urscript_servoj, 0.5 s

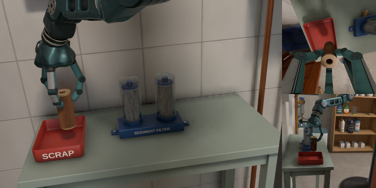R joints -50 49 36 13 -46 160, 450 478 148, 0 0 -100, -43 -90 0, 34, tips 0 -25 151, 23 13 152, -21 12 152. Torso joints 805. Camera -214 147 454, 90 17 -40, 15 -99 -7
servoj([-0.8814, 0.8501, 0.6217, 0.2236, -0.8059, 2.7952])
rq_move(196)
set_thumb([0.000, -0.025, 0.151])
set_index([0.023, 0.013, 0.152])
set_middle([-0.021, 0.012, 0.152])
set_torso([0.805])

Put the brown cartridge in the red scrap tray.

servoj([-0.8927, 0.8995, 0.5155, 0.2311, -0.7444, 2.7896])
rq_move(221)
set_thumb([0.000, 0.004, 0.135])
set_index([-0.013, -0.007, 0.126])
set_middle([0.015, -0.009, 0.126])
